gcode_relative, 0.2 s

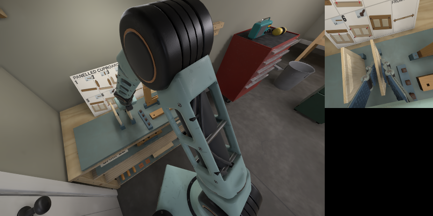R 372 491 953, 33 37 -87, 75 -66 0, 14. Base. Camera -7 154 1524, 60 16 -79, 26 -97 0

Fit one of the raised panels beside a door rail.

G91 G1 X0.1 Y0.2 Z11.8 A0.0 B0.0 C0.0 S1.3
